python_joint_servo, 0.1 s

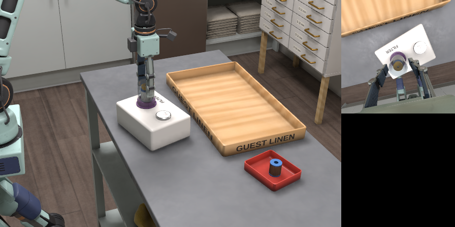R joints -38 22 -35 100 14 63 172, 492 83 151, -1 0 -100, 11 -99 0, 70. Torso joints 335. Base. Camera 192 -1383 974, 21 82 -53, 97 -25 0
arm.servo_j([-0.664, 0.385, -0.613, 1.743, 0.247, 1.100, 3.005])
arm.gripper.move(0.070)
torso.move(0.335)
base.move(0.000, 0.000, 0.000)

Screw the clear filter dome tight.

arm.servo_j([-0.666, 0.386, -0.615, 1.743, 0.246, 1.100, 3.012])
arm.gripper.move(0.090)
